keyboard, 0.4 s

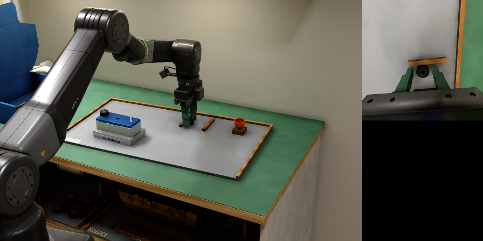R 0 694 1400, 0 100 1, 44 -1 90, 41. Camera 720, -2 44 90, 100 4 0

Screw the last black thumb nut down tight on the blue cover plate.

> x21
